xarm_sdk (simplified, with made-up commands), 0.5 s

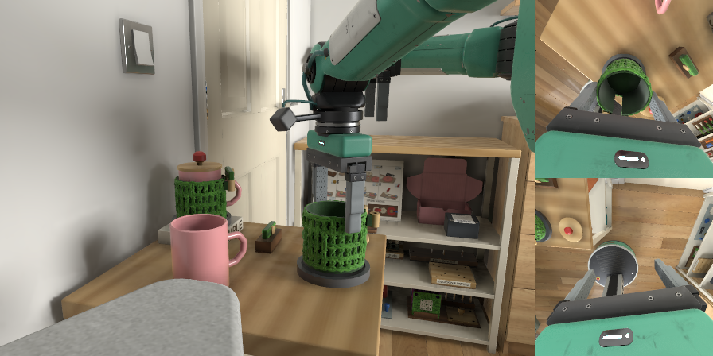R 403 -190 1023, -1 -1 -100, 0 -100 1, 110. L 516 107 891, 0 0 -100, 36 -93 0, 92. Camera 588 692 1070, 5 -98 -21, -100 -5 -1
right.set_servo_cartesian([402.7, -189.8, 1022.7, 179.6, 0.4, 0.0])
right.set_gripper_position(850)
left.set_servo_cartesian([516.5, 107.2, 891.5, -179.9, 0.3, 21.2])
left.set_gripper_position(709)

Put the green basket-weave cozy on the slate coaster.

right.set_servo_cartesian([402.7, -189.7, 1022.7, 179.6, 0.4, 0.0])
left.set_servo_cartesian([516.3, 107.5, 881.0, -180.0, 0.2, 21.1])
left.set_gripper_position(626)
